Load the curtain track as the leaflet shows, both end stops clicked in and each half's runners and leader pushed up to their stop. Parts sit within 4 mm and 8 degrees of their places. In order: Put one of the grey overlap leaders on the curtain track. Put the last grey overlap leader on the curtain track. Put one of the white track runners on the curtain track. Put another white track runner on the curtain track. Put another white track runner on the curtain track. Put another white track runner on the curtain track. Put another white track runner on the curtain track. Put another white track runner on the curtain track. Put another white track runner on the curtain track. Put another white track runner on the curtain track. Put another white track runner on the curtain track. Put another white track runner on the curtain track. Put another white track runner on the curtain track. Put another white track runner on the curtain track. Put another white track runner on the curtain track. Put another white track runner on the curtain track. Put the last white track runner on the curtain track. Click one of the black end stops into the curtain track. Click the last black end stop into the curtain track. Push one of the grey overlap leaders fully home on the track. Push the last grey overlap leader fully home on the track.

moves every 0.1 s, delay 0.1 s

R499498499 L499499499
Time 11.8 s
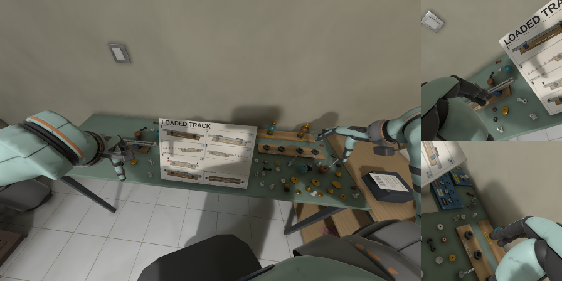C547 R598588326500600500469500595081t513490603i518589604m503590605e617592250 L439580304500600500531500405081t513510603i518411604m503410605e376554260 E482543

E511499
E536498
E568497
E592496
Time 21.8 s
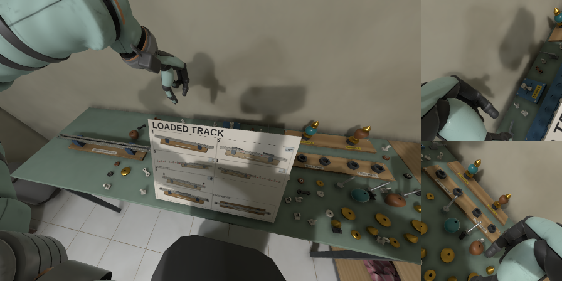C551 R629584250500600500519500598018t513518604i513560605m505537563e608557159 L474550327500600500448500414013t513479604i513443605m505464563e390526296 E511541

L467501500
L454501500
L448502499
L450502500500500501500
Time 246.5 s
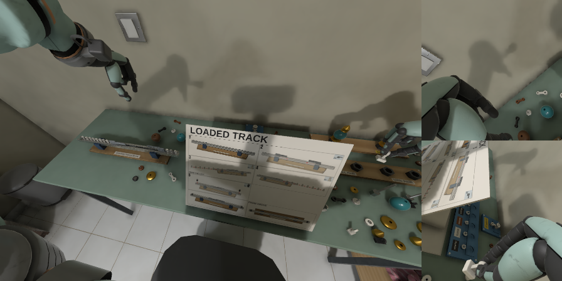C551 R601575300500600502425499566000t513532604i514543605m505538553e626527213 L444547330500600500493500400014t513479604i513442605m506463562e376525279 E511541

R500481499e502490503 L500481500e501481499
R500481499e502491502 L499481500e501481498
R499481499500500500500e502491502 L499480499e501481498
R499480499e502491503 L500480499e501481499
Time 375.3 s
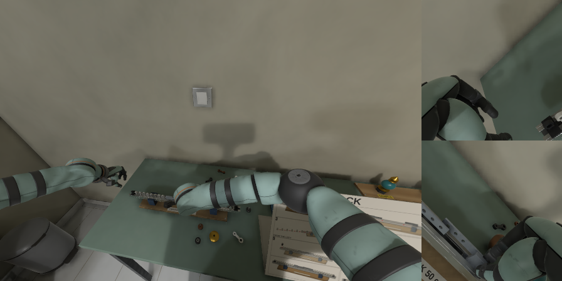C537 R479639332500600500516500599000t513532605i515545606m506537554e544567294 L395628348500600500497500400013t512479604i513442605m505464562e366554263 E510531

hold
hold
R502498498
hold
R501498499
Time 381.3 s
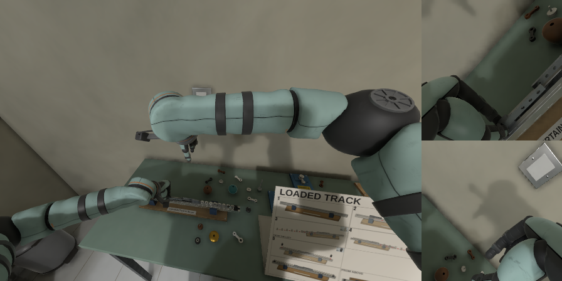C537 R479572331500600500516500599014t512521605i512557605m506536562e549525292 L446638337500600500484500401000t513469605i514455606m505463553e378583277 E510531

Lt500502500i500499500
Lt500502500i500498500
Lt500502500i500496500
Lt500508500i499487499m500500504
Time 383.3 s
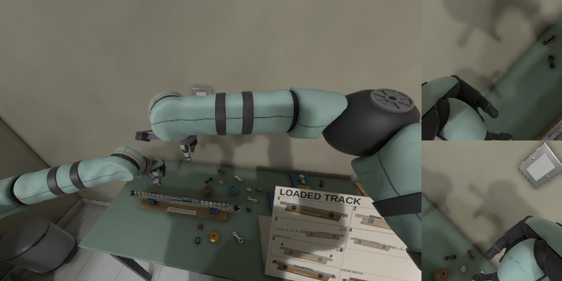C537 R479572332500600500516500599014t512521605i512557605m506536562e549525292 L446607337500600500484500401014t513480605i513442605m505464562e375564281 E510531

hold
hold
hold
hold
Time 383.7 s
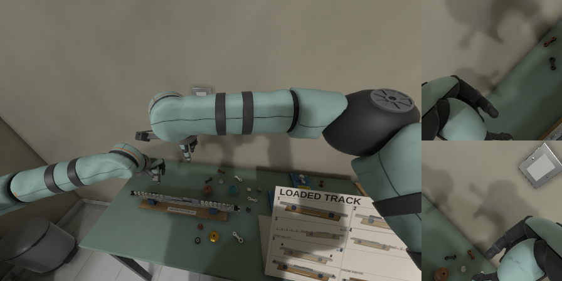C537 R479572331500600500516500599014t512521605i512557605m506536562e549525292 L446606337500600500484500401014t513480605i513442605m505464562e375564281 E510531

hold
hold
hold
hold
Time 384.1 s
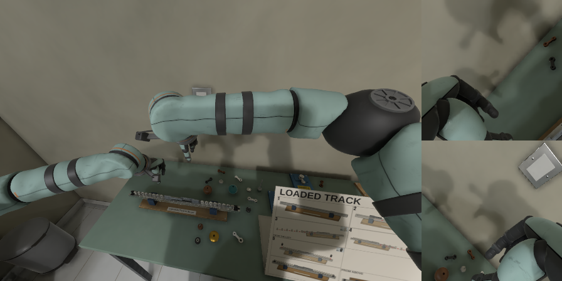C537 R479572331500600500516500599014t512521605i512557605m506536562e549525292 L446606337500600500484500401014t513480605i513442605m505464562e375564281 E510531

hold
hold
hold
hold
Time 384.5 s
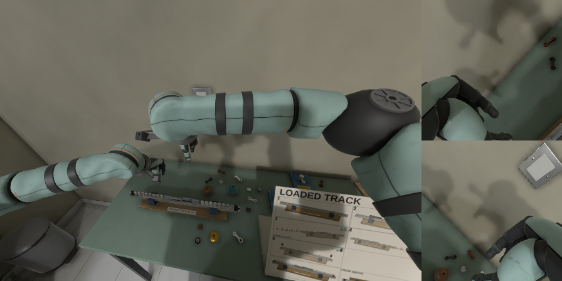C537 R479572331500600500516500599014t512521605i512557605m506536562e549525292 L446606337500600500484500401014t513480605i513442605m505464562e375564281 E510531

done
